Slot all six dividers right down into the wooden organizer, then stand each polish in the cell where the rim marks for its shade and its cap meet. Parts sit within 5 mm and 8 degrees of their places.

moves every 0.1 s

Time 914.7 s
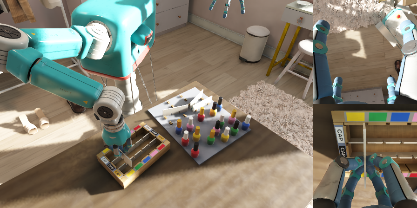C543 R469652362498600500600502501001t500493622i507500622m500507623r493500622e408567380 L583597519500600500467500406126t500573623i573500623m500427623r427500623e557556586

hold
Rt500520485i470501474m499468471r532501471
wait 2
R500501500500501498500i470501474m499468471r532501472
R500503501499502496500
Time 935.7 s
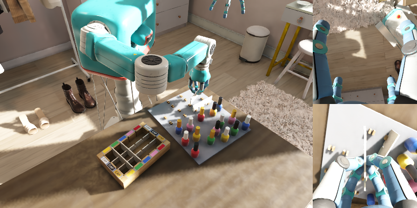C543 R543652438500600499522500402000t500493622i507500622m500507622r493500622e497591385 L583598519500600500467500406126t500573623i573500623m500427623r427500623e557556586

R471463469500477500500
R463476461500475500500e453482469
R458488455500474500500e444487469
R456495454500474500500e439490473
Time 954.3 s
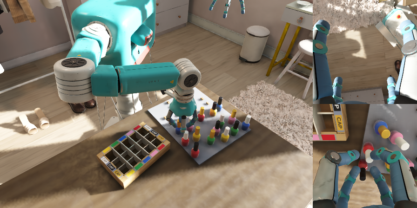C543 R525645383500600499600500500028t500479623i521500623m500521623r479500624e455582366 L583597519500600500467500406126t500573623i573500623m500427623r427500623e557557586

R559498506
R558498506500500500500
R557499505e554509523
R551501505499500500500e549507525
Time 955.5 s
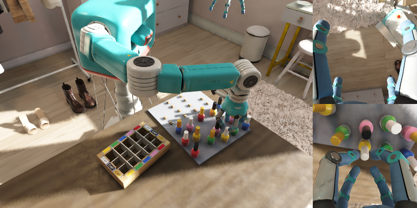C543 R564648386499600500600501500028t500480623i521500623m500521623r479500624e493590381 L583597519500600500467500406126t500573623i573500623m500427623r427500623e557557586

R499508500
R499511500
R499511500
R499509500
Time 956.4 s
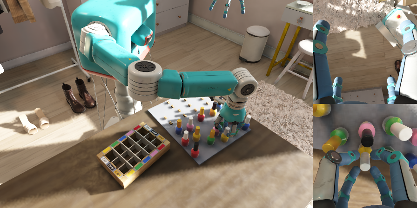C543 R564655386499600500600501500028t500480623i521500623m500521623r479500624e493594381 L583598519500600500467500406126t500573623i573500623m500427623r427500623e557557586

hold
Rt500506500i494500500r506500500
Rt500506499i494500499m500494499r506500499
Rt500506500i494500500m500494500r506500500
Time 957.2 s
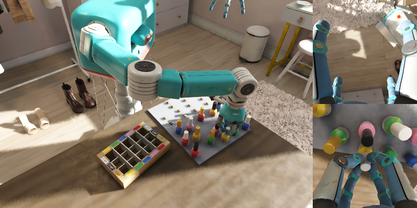C543 R564655386499600500600501500012t500488624i513500624m500513624r488500624e493594381 L583598519500600500467500406126t500573623i573500623m500427623r427500623e557557586

Rt500516489i477500484m500478485r522500484
R499496501i478500485m500479486r522500485
R499491500t500514491m500479487r521500486
R499480500r521500487
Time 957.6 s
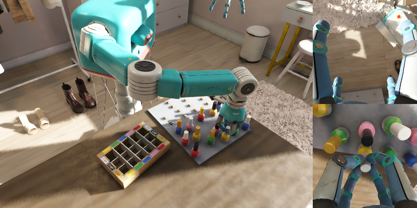C543 R564654386499600500600501500010t500489622i512500623m500513622r489500622e493593381 L583598519500600500467500406126t500573623i573500623m500427623r427500623e557557586

R499469500
R492459499
R480453496
R465457493e469475482
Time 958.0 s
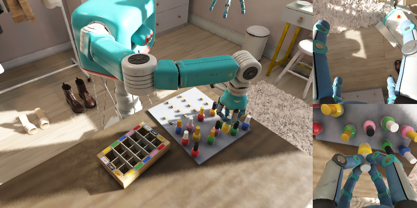C543 R560638385499600499600501500010t500489622i512500623m500513622r489500623e489586379 L583598519500600500467500406126t500573623i573500623m500427623r427500623e557557586

R451470489
R443484488
R440494487
R440497487
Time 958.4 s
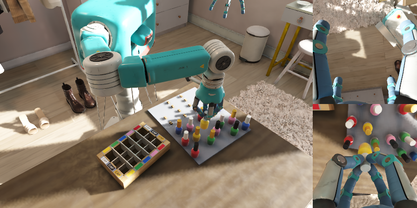C543 R537630380500600499600500500010t500489622i512500623m500513622r489500623e467580369 L583598519500600500467500406126t500573623i573500623m500427623r427500623e557557586

R440499487
R439499486
R440498487
R440498487
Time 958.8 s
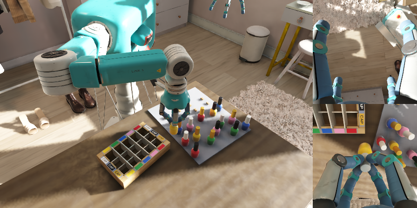C543 R511630375499600499600501500010t500489622i512500623m500513622r489500623e440576367 L583597519500600500467501406126t500573623i573500623m500427623r427500623e557557586

R440498487
R440498486
R440498486
R440501487e445488529
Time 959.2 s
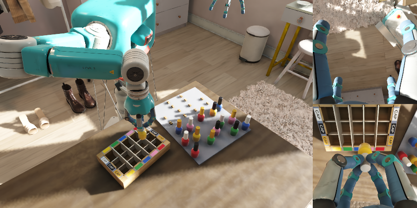C543 R485630370499600499600501500010t500489622i512500623m500513622r489500623e414568376 L583597519500600500467501406126t500573623i573500623m500427623r427500623e557557586

R441505487e450492531
R449514488e461494528
R461525491e477495520
R477528495e490498509
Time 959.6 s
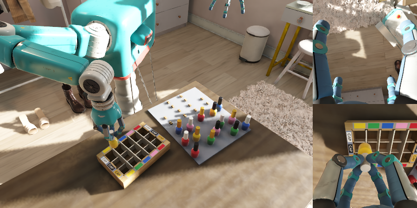C543 R463636366499600500600501500010t500489622i512500623m500513622r489500623e397565388 L583597519500600500467500406126t500573623i573500623m500427623r427500623e557557586

R490522497
R498512499
hold
R500500501
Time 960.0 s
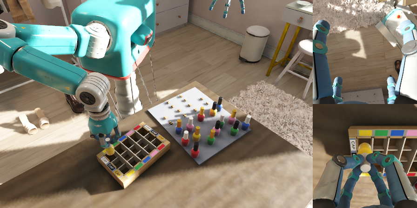C543 R460643366499600500600501500010t500489622i512500623m500513622r489500623e397565388 L583597519500600500467500406126t500573623i573500623m500427623r427500623e557556586

hold
hold
R499501500501500499500
R499503500
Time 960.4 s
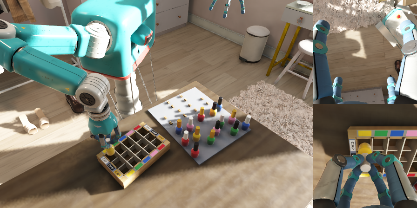C543 R460644366500600500600500500010t500489622i512500623m500513622r489500623e397565388 L583597519500600500467500406126t500573623i573500623m500427623r427500623e557556586

R499506500
R499508500
R499511500
R500513500
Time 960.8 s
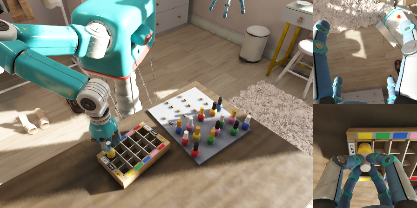C543 R460648366500600501600500500010t500489622i512500623m500513622r489500623e398566387 L583597519500600500467500406126t500573623i573500623m500427623r427500623e557556586

R500515500
R499514500
R499511500
R500507500
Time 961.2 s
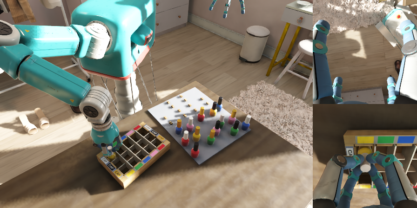C543 R460654366500600501600500500010t500489622i512500623m500513622r489500623e400566385 L583597519500600500467500406126t500573623i573500623m500427623r427500623e557556586

R499503500
R499500500
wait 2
Rt500507496i488500493m500489494r511500494
Rt500499500i499500500m500499500r501500500
Rt500499500i501500500m500501500r499500500
Rt500497500i502500500m500503500r497500500
Rt500497500i503500500m500504500r497500500
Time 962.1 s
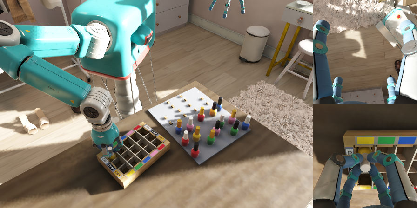C543 R460655366500600501600500500015t500486623i514500623m500515623r486500623e401566385 L583597519500600500467500406126t500573623i573500623m500427623r427500623e557556586

Rt500493500i507500500m500506500r493500500
Ri507500500m500506500
Ri505500500m500504500
hold
hold
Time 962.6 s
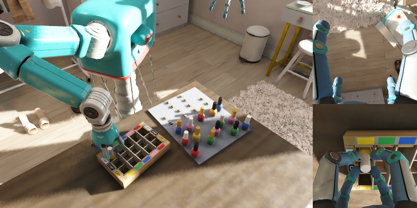C543 R460655366500600501600500500027t500480623i521500623m500521623r480500623e401566385 L583597519500600500467500406126t500573623i573500623m500427623r427500623e557556586

R500495500
R500489500
R504480503
R512472508
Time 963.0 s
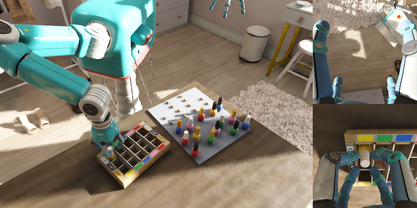C543 R461651366500600500600500500027t500480623i521500623m500521623r480500623e400566386 L583597519500600500467501406126t500573623i573500623m500427623r427500623e557556586

R525473515
R540481524
R550489530
R554494532
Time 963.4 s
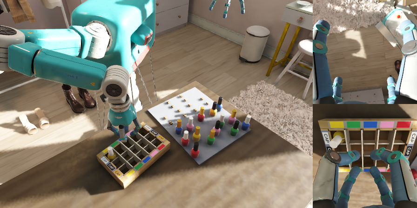C543 R477642375499600500600501500027t500480623i521500623m500521623r480500623e409568379 L583597519500600500467501406126t500573623i573500623m500427623r427500623e557556586

R555497532
R555499533
R554500533500500500500
R554499532e565515489
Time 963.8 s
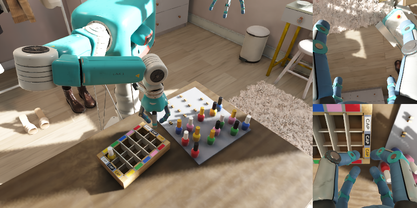C543 R501642388499600500600501501027t500480623i521500623m500521623r480500623e434575368 L583597519500600500467501406126t500573623i573500623m500427623r427500623e557556586

R554499532e567512497
R555499533e568511504
R554499533
R554499533
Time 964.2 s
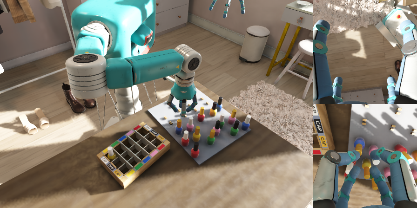C543 R526642401499600500600501500027t500480623i521500623m500521623r480500623e463580368 L583598519500600500467501406126t500573623i573500623m500427623r427500623e557557586

R553499532
R554499533
R551501531
R545506528499500500500
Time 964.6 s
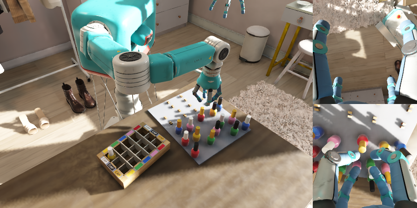C543 R550643414499600500600501500027t500480623i521500623m500521623r480500623e488585379 L583598519500600500467500406126t500573623i573500623m500427623r427500623e557556586

R533510520e532507525
R517513511e516506513
R505510504
R500504501
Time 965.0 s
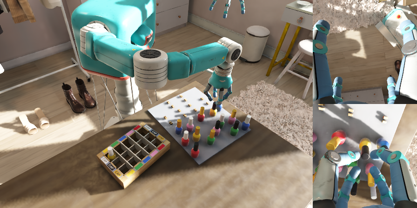C543 R559648420499600499600501500027t500480623i521500623m500521623r480500623e497587386 L583598519500600500467501406126t500573623i573500623m500427623r427500623e557557586

hold
hold
hold
R499506500
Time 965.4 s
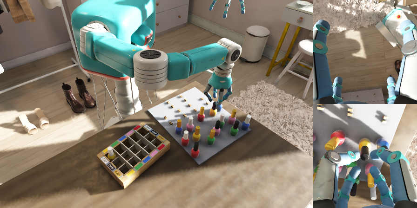C543 R559649420499600499600501500027t500480623i521500623m500521623r480500623e497588386 L583597519500600500467500406126t500573623i573500623m500427623r427500623e557557586

R499514500
R499516500
R499512500
R499506500
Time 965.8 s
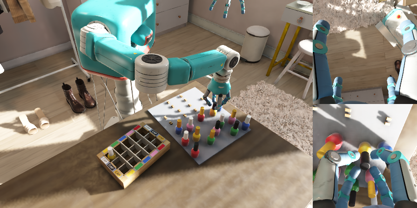C543 R559655419499600499600501500027t500480623i521500623m500521623r480500623e498591386 L583598519500600500467500406126t500573623i573500623m500427623r427500623e557557586

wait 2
Rt500503500i496500500m500496500r504500500
Rt500504500i495500500r505500500
Ri495500500m500495500r505500500
Rt500504500i495500500m500495500r505500500
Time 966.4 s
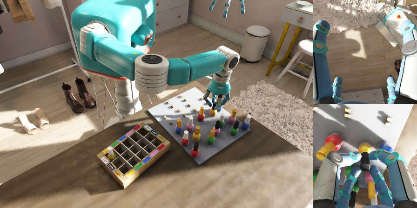C543 R559655419499600499600501500021t500483623i517500623m500518623r483500623e498591386 L583598519500600500467500406126t500573623i573500623m500427623r427500623e557557586

Rt500504500i495500500m500495500r505500500
Rt500504500i495500500m500495500r505500500
Rt500504501i494500500m500495500r506500500
Rt500499500i498500499m500499500r502500499
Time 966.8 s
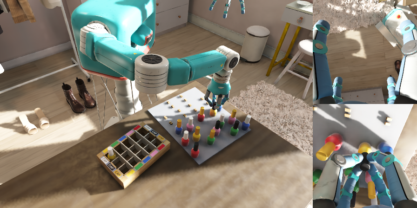C543 R559655419499600499600501500013t500487624i514500625m500513624r487500624e498591386 L583597519500600500467500406126t500573623i573500623m500427623r427500623e557557586

Rt500505497i490500494m500491495r510500494
Rt500511492i482500488m500483489r518500488
R499498501t500516491i476500485m500478486r523500485
R499493501i477500486
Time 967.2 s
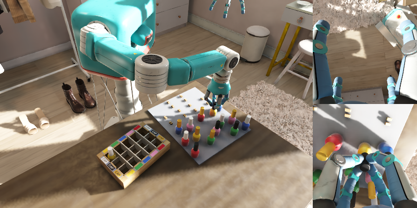C543 R559655420499600499600501500010t500488622i512500623m500512622r488500623e498591386 L583598519500600500467500406126t500573623i573500623m500427623r427500623e557557586

R499486500t500514492i478500486m500480487
R498474498
R494463496
R484454490e484474490
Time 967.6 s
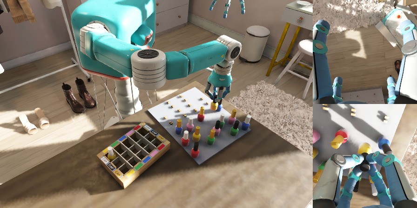C543 R558643418499600499600501500010t500488622i512500623m500512622r488500623e496587385 L583598519500600500467500406126t500573623i573500623m500427623r427500623e557557586

R473453482
R461464474
R453479468
R449490465
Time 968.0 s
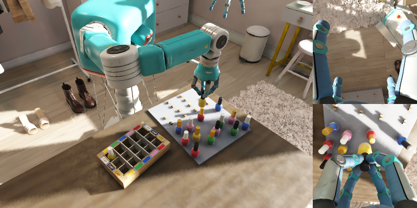C543 R540630407499600499600501500010t500488622i512500623m500512622r488500623e480578375 L583597519500600500467500406126t500573623i573500623m500427623r427500623e557557586

R448496465
R448498465
R448499465
R448499464
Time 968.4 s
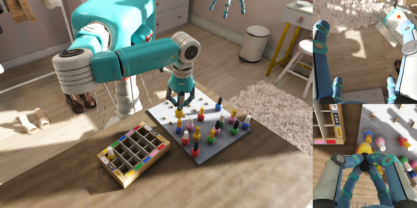C543 R517630392499600499600501500010t500488622i512500623m500512622r488500623e454576368 L583598519500600500467500406126t500573623i573500623m500427623r427500623e557557586

R448498464
R448498464
R447498464
R447499465
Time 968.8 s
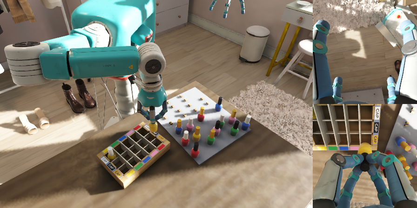C543 R494630377499600499600501500010t500488622i512500623m500512622r488500623e426572370 L583597519500600500467500406126t500573623i573500623m500427623r427500623e557557586

R448499465
R449502465e454493522
R452507466e461496521
R461519472
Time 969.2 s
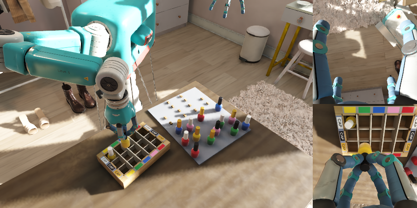C543 R473632363499600500600501500010t500488622i512500623m500512622r488500623e406568380 L583597519500600500467500406126t500573623i573500623m500427623r427500623e557557586

R471529480
R485527490
R495518497
R499508500
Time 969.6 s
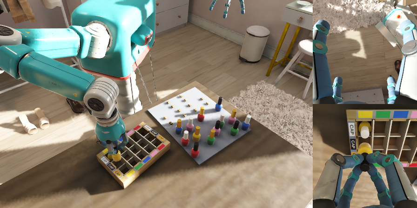C543 R467643359499600500600501500010t500488622i512500623m500512622r488500623e403568383 L583598519500600500467501406126t500573623i573500623m500427623r427500623e557557586

hold
hold
hold
R500501500
R500503500
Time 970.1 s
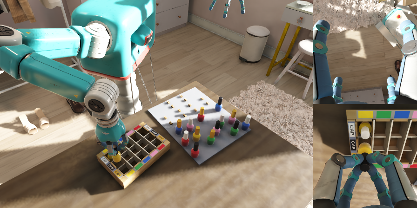C543 R467644359499600500600501500010t500488622i512500623m500512622r488500623e403568382 L583597519500600500467500406126t500573623i573500623m500427623r427500623e557557586

R500506500
R500508500
R499511501
R499513501
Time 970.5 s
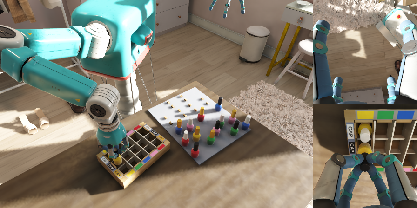C543 R467648359499600500600501500010t500488622i512500623m500512622r488500623e404568382 L583597519500600500467500406126t500573623i573500623m500427623r427500623e557557586

R499514500
R500514500
R500511500
R499507500
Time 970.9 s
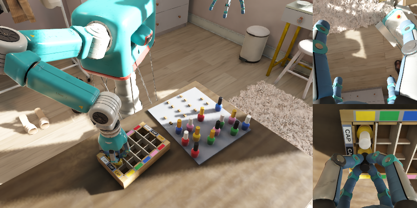C543 R467654359499600500600501500010t500488622i512500623m500512622r488500623e406568380 L583597519500600500467500406126t500573623i573500623m500427623r427500623e557557586

R499503500i478499487r521499487
Ri478499487r521499487
Ri478499487r521499487
Ri478499486r521499486
Rt500511494i483499490m500485491r517499490
Rt500504498i494500497m500495497r506500497
Rt500499500i501500500m500501500r499500500
Rt500498500i502500500m500502500r498500500
Rt500497500i503500500m500503500r497500500
Rt500496500i504500500m500504500r496500500
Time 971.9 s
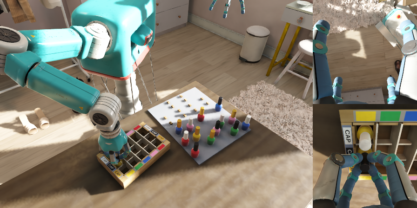C543 R467655359499600500600501500015t500485622i514500623m500514623r486500623e407568380 L583597519500600500467500406126t500573623i573500623m500427623r427500623e557557586

Rt500494500i507500500m500506500r493500500
Ri505500500
Rr496500500
hold
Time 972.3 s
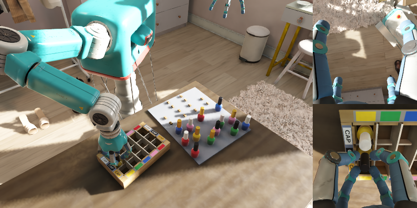C543 R467655359499600500600501500026t500480622i520500623m500520623r480500623e407568380 L583597519500600500467500406126t500573623i573500623m500427623r427500623e557557586

R499498500i501500500
R499492500t500500501
R501484501
R510475505
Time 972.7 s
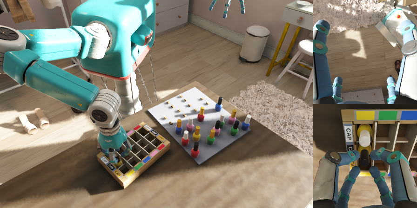C543 R467650359499600500600501500027t500480623i521500623m500520623r480500623e406568380 L583597519500600500467501406126t500573623i573500623m500427623r427500623e557557586

R522471510
R539477517
R553485523
R559493526
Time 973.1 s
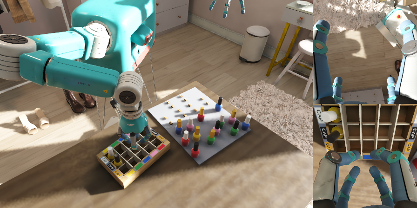C543 R486642367498600499600502501027t500480623i521500623m500520623r480500623e415570375 L583597519500600500467501406126t500573623i573500623m500427623r427500623e557557586

R560497526
R559499526
R559499527e561511490
R560499527
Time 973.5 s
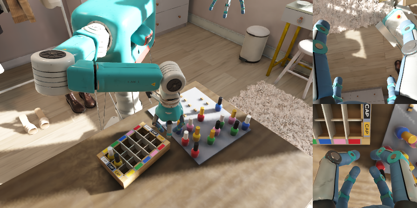C543 R513642377498600499600502500027t500480623i521500623m500520623r480500623e440576367 L583597519500600500467501406126t500573623i573500623m500427623r427500623e557557586

R559499526
R554504524
R546508521
R529512514
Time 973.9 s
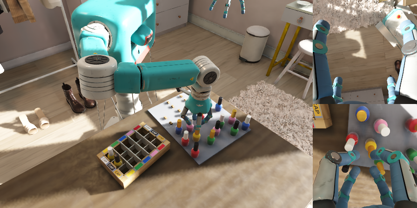C543 R535645386498600499600502500027t500480623i521500623m500520623r480500623e465581369 L583598519500600500467500406126t500573623i573500623m500427623r427500623e557557586

R512513506
R502508501
hold
R499499501
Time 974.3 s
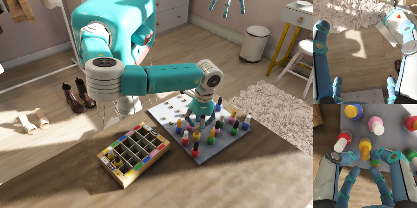C543 R537648387499600499600501500027t500480623i521500623m500520623r480500623e469583370 L583597519500600500467500406126t500573623i573500623m500427623r427500623e557557586

hold
R499499500
R499503500
R499507501
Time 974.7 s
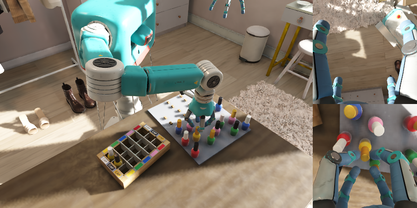C543 R537650387499600499600501500027t500480623i521500623m500520623r480500623e469584369 L583597519500600500467500406126t500573623i573500623m500427623r427500623e557557586

R499510501
R499511500
R500510500
R499507500
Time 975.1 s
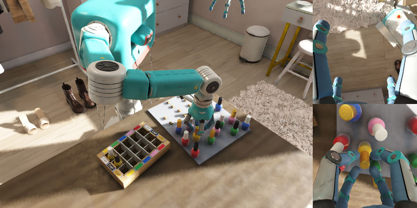C543 R537654387499600499600501500027t500480623i521500623m500520623r480500623e470586369 L583598519500600500467500406126t500573623i573500623m500427623r427500623e557557586

R499503500
hold
hold
Rt500505500i496500500m500497501r504500500
Rt500506500i495500500m500496501r505500500
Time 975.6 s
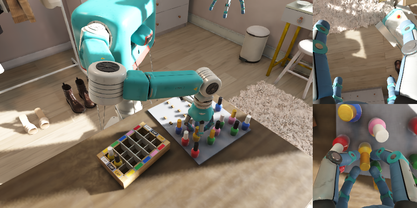C543 R537655387499600499600501500024t500482624i520500623m500519623r481500623e470586369 L583598519500600500467500406126t500573623i573500623m500427623r427500623e557557586

Rt500506500i495500500m500496500
Rt500506500i495500500m500494500r505500500
Rt500506500i495500500m500494500r505500500
Rt500506500i495500500r505500500
